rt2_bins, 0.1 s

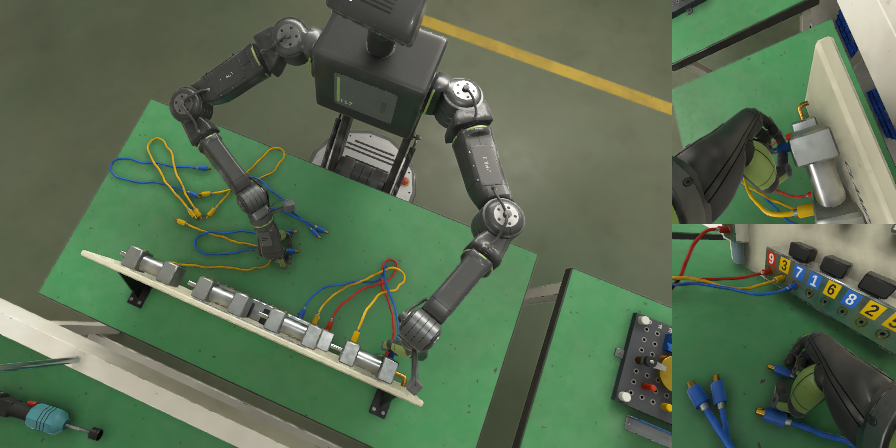R 489 -53 847, -14 38 -92, 93 36 1, 14, tips 17 27 107, 17 68 108, 6 44 74, -10 40 66, -21 39 60. L 636 294 1042, 29 -52 -81, 13 -81 57, 0, tips 15 -36 105, 18 -57 108, 7 -45 63, -10 -43 56, -22 -42 50. Base. Camera 643 157 2110, -22 -9 -97, -39 92 0

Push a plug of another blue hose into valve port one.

0 128 128 128 128 128 128 218 128 128 128 128 128 128 128 128 128 128 128 128 128 128 128 129 128 128 128 129 128 255 128 128 128 128 128 128 128 128 128 128 128 128 128 128 128 128 128 128
